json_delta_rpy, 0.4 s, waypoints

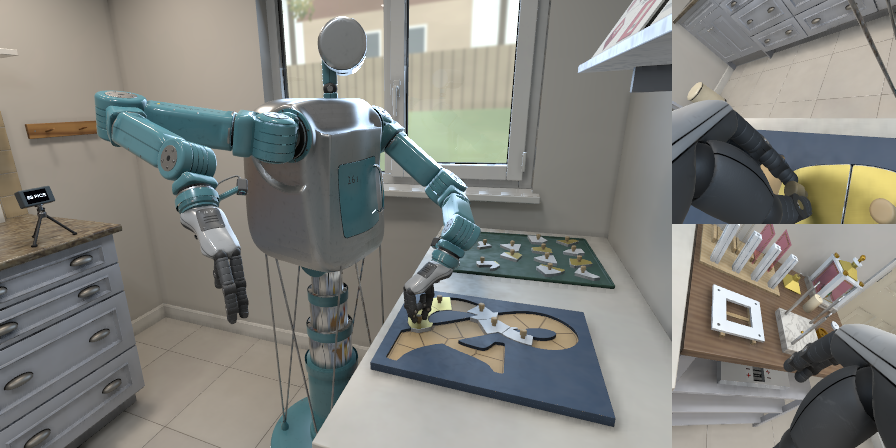R 191 -540 258, 0 0 -100, 88 -47 0, 96, tips 15 -12 123, 21 106 124, 4 106 125. L 334 -102 40, 0 0 -100, 51 86 0, 4, tips 15 -33 125, 16 -60 126, 7 -45 65. Base. Camera 635 -908 527, -52 80 -28, 84 54 -4

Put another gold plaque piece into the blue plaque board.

{"right": {"position": {"x": 0.4, "y": -0.1, "z": 0.0}}, "left": {"position": {"x": -0.2, "y": 0.0, "z": 7.0}, "grip": 0.10, "thumb": {"thumb_x": -0.1, "thumb_y": 3.8, "thumb_z": 0.0}, "index": {"index_x": -0.9, "index_y": -3.5, "index_z": -0.1}, "middle": {"middle_x": 0.0, "middle_y": 0.0, "middle_z": 2.0}}}
